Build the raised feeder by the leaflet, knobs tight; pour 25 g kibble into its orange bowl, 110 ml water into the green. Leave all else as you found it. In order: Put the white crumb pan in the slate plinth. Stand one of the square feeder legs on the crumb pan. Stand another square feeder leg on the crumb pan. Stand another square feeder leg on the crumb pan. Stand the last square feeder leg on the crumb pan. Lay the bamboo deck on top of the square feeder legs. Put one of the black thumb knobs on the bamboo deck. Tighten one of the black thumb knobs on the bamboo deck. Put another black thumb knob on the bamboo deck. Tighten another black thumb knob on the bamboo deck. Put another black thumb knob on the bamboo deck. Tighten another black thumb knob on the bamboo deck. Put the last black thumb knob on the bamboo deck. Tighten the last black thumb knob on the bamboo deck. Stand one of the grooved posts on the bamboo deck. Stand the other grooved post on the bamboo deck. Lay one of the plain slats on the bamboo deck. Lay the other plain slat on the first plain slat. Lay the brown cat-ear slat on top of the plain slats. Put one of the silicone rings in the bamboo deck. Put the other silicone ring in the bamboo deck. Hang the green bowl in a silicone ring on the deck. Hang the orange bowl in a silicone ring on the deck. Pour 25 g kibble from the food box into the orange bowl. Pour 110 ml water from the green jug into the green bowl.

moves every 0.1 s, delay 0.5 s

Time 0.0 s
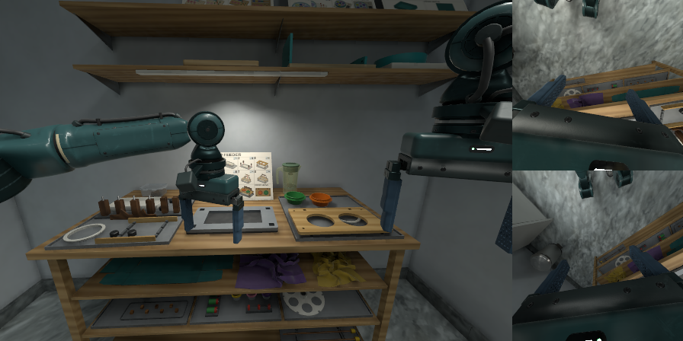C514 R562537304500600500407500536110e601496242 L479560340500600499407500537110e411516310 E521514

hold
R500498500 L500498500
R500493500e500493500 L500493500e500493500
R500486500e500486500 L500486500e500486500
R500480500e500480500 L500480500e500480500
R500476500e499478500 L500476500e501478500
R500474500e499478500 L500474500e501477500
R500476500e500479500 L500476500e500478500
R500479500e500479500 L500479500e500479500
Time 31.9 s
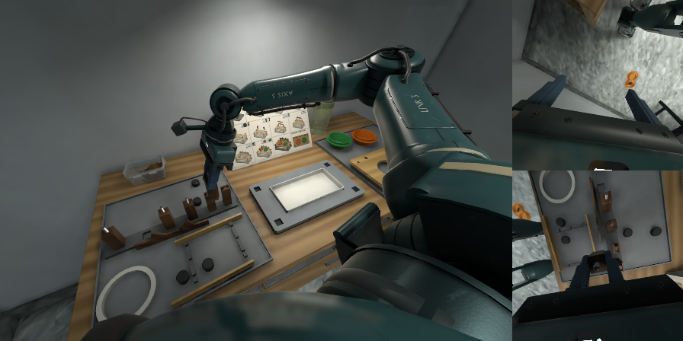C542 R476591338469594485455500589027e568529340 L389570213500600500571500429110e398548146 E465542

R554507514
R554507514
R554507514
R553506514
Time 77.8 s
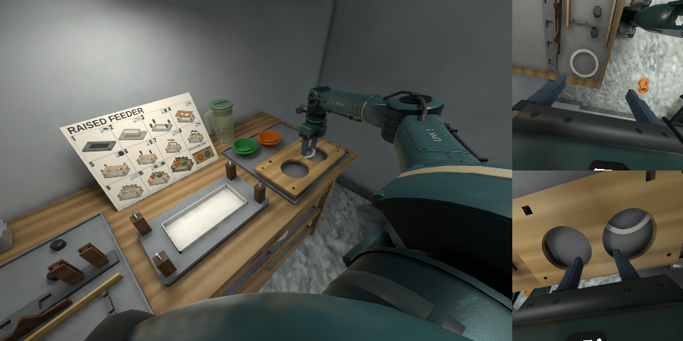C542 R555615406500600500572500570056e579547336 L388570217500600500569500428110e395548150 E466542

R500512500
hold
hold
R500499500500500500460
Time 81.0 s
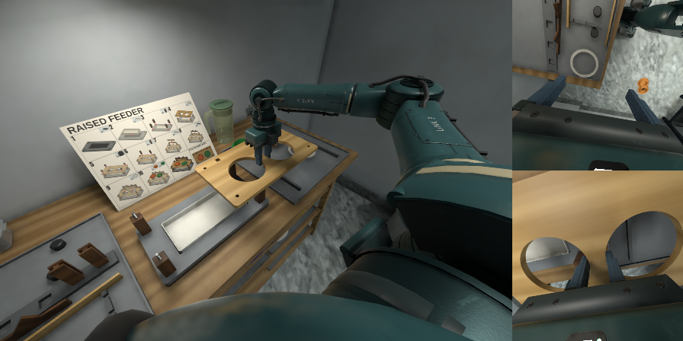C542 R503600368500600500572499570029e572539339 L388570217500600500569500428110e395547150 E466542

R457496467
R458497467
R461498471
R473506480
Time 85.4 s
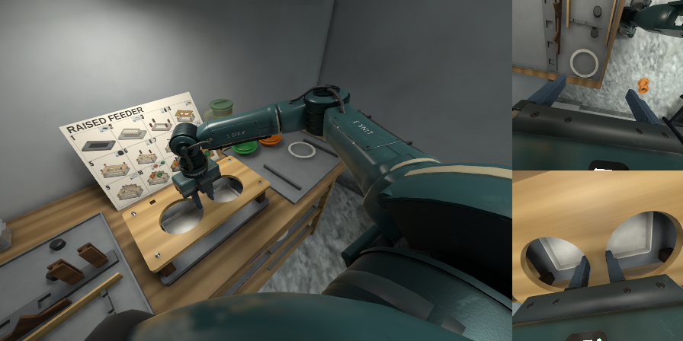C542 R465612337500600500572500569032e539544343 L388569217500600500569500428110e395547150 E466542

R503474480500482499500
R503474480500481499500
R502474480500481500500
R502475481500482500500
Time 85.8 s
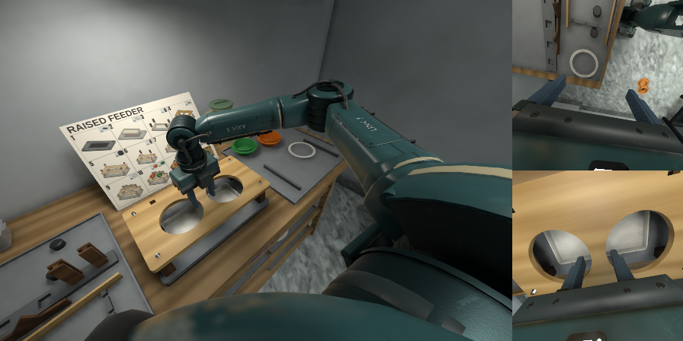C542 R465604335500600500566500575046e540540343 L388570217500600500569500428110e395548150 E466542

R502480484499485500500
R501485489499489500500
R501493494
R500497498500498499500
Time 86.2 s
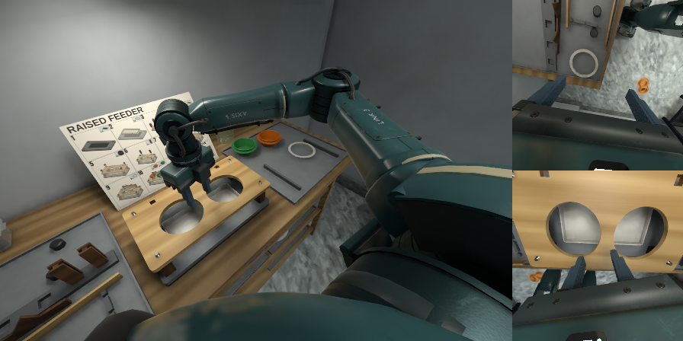C542 R466593327500600501544499590046e540535343 L388570217500600500569500428110e395548150 E466542

hold
R500500500500500500500
hold
hold
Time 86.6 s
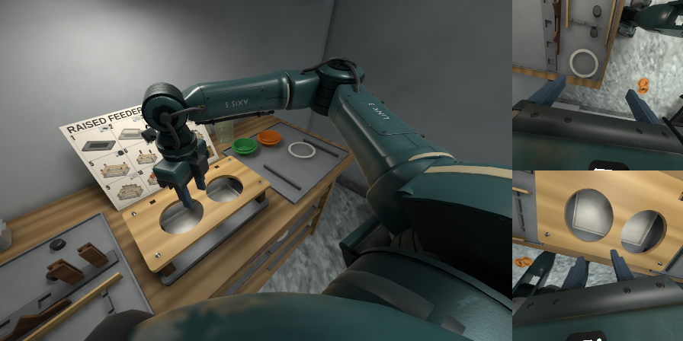C542 R467587322499600500529500596046e539532342 L388570217500600500569500428110e395548150 E466542

B499504506
B498511517
B497519529
B495526538
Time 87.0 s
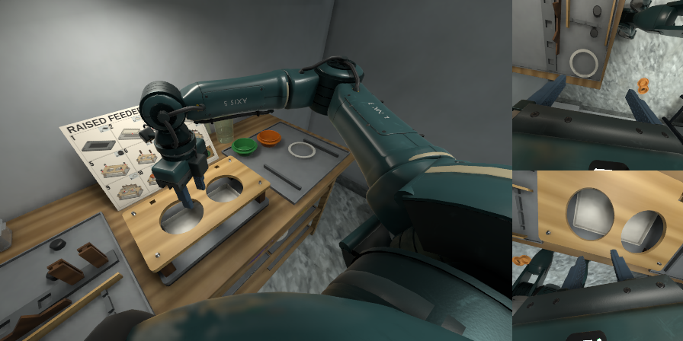C542 R467587321500600501528500596046e539532342 L388570217500600500569500428110e395548150 E466542

B494531545
B494532548
B494531548
B494529544
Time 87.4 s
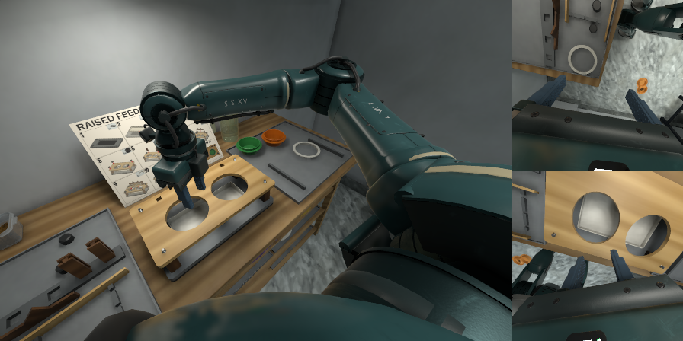C542 R467587321500600500528500596046e539532342 L388570217500600500569500428110e395548150 E466542

B495524536
B497517526
B498509515
B500504508
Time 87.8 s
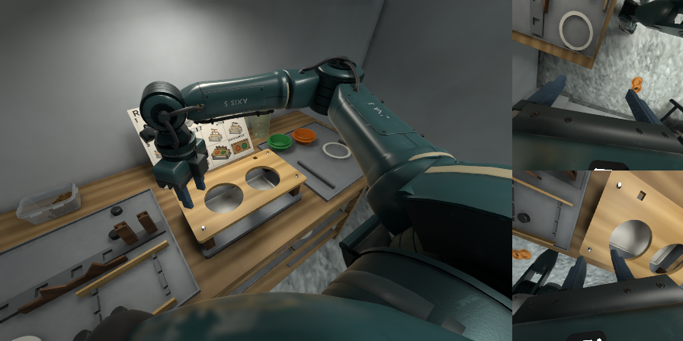C542 R467587321500600500528500596046e539532342 L388570217500600500569500428110e395548150 E466542

B503507512
B506515523
B508524536
B509529545
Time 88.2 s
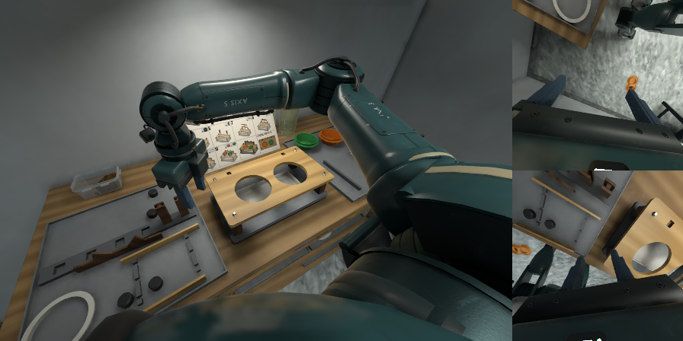C542 R467587321500600501528499596046e540532342 L388570217500600500569500428110e395548150 E466542

B510532550
B510532550
B510530547
B508525539
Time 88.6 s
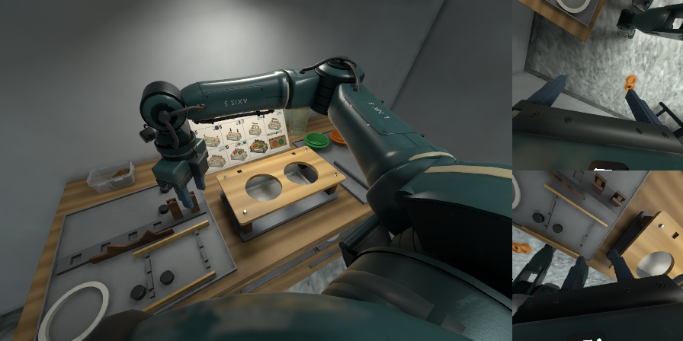C542 R467587321500600500528500596046e539532342 L388570217500600500569500428110e395548149 E466542

B506519530
B504511517
hold
hold
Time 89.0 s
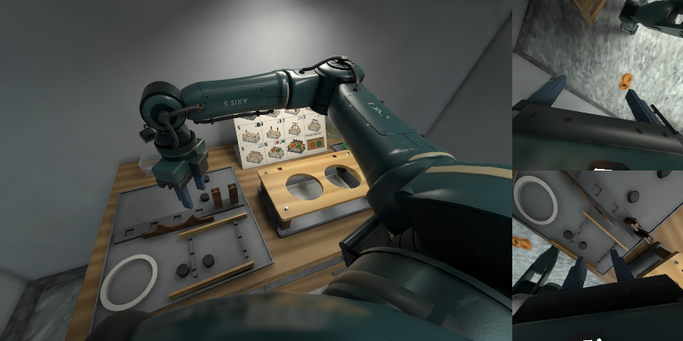C542 R467587321500600500528500596046e540532342 L388570217500600500569500428110e395548150 E466542

hold
hold
hold
hold
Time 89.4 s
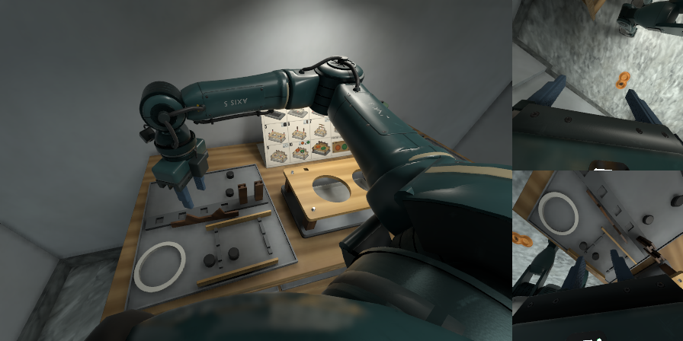C542 R467587321500600501528499596046e540532342 L388570217500600500569500428110e395548150 E466542

hold
R501509494500495500500
R502519488500490500500
R504528483500487500500
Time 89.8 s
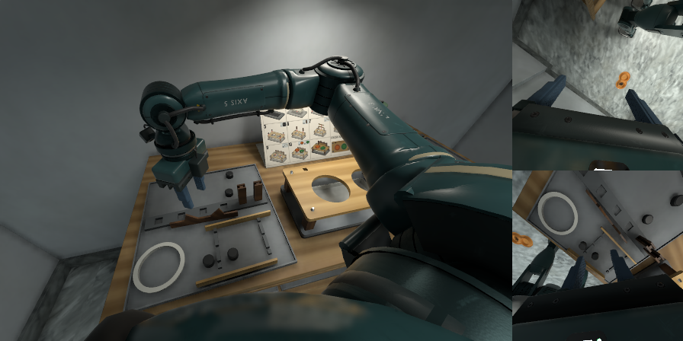C542 R467587321500600500528500596046e539532342 L388570217500600500569500428110e395548150 E466542

R504532481500485500500
R504533480499483500500
R504533479499483500500
R504533479500483500500
R504531481500484500500
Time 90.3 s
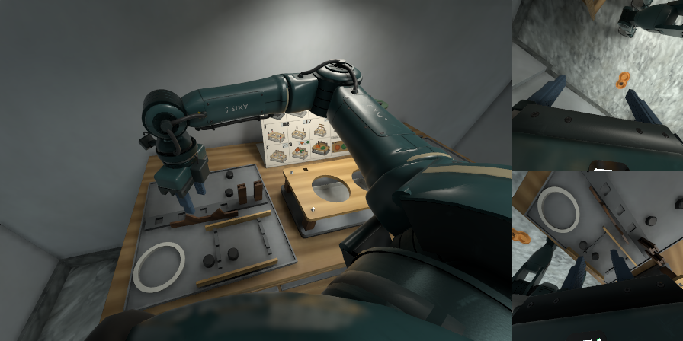C542 R467592318500600501519499598046e539536343 L388570217500600500569500428110e395548150 E466542

R504526484500487500500
R503519489500491500500
R501509494500495500500
hold
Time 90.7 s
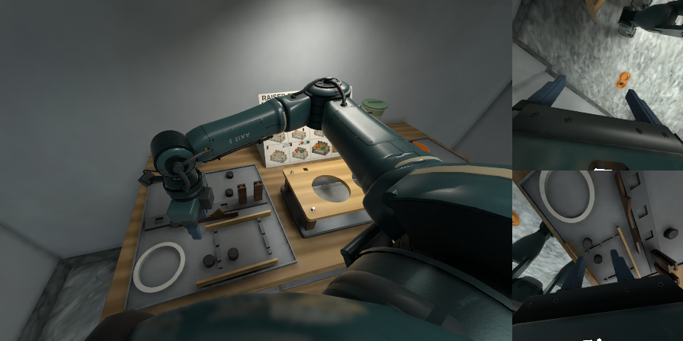C542 R469606309500600500495500600046e536543342 L388570217500600500569500428110e395548150 E466542

hold
R500500500
R500502500
R500512500
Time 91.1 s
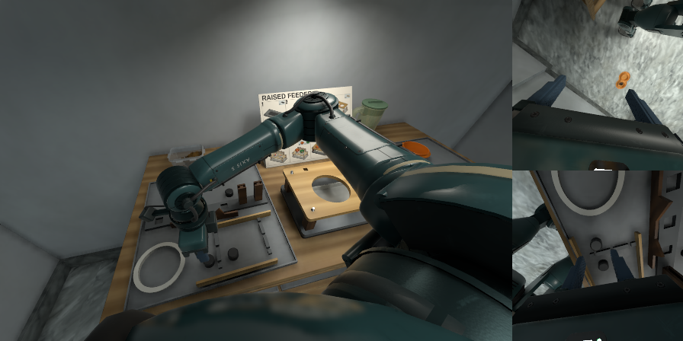C542 R470616304500600500477500597046e533548342 L388570217500600500569500428110e395548150 E466542

R500523500499500501500
R500528500
R500528501e498512498
R499525500
R500520500
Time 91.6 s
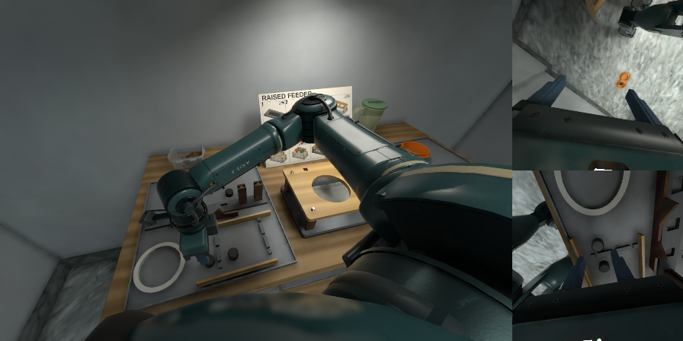C542 R470617303500600500477500597046e533549342 L388570217500600500569500428110e395548150 E466542

R501512500
R500504500
hold
R500500500500500500460
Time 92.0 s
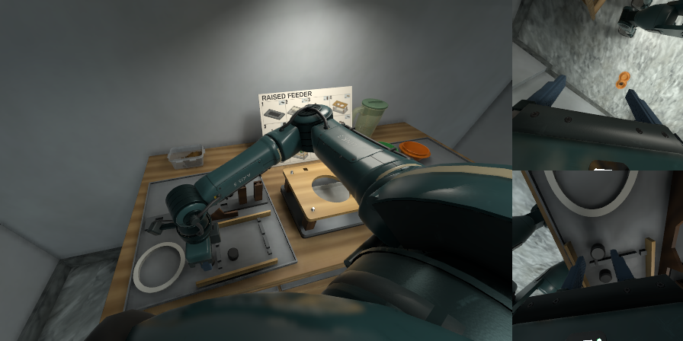C542 R470629303499600499477501597046e533554341 L388570217500600500569500428110e395548150 E466542

R500500500500500500460
R500500500500500500460
R500500500500500500467
hold
